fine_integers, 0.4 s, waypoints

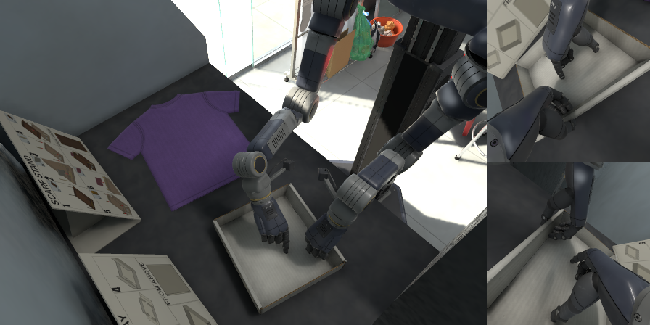R 526 54 773, 1 1 -100, 21 98 1, 72, tips 15 -13 122, 15 103 124, 6 44 75, -10 40 66, -21 39 60. L 439 157 788, -33 8 -94, -92 20 34, 17, tips 15 -38 123, 21 -69 125, 4 -71 125, -12 -68 121, -27 -69 109. Base. Camera 841 357 1738, -34 -47 -82, -77 64 -4
52554,5415,77303,3343,31174,141,7174,1488,-1324,12196,1508,10296,12449,595,4405,7487,-1001,4006,6637,-2140,3890,5962,43890,15744,78844,18180,-22612,-3993,1743,1543,-3782,12289,2105,-6921,12475,365,-7129,12457,-1226,-6784,12097,-2704,-6938,10945,0,0,0

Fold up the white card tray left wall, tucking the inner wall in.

52412,5221,76187,3314,31246,2,5674,1265,-732,12310,1581,9100,12708,596,4414,7487,-1009,4009,6571,-2149,3920,5939,44044,15771,78719,18188,-22532,-4067,218,1933,-6671,10799,2046,-5272,11980,381,-6264,12186,-1161,-6398,12001,-2710,-6942,10943,11,-1,-1
